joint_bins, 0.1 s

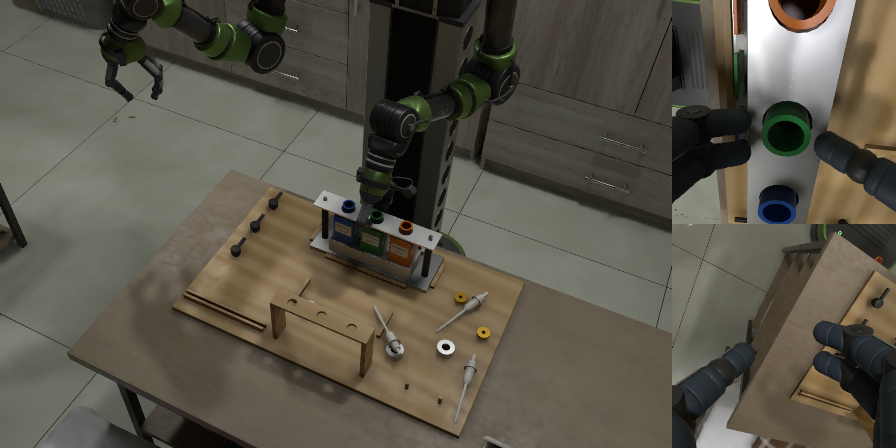R joints 23 17 120 -18 -109 -157, 478 -410 323, -8 12 -99, -56 82 14, 40, tips 0 -29 145, 12 28 147, -12 28 146. L joints -17 -13 120 -11 -71 -161, 419 130 143, -4 -2 -100, 100 1 -4, 38, tips 0 27 128, 12 -28 130, -12 -28 131. Torso joints 736. Base. Camera 1435 557 1298, -61 -31 -73, -46 89 1

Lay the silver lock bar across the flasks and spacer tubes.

128 128 128 128 128 128 80 128 128 128 128 128 128 128 128 128 128 128 128 128 128 128 47 128 128 128 128 128 128 128 128 128 128 128 128 128
